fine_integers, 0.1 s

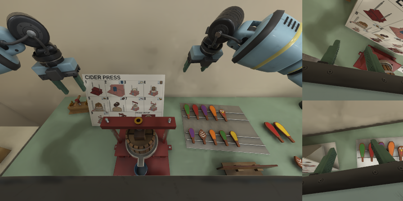R 617 -210 292, 41 3 -91, 7 -100 0, 80. L 489 319 273, 0 -1 -100, 25 -97 1, 57. Base. Head 0 48. Camera 172 0 553, 67 0 -74, 0 -100 0
61677,-21036,29157,-30538,-1069,-6616,8003,48855,31871,27251,31084,3971,47,5692,0,0,0,-15,8363

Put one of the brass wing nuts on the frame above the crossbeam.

61681,-21042,29167,-30542,-1068,-6614,8003,51161,35955,24651,30206,8679,83,5692,2,-4,-1,-19,8364
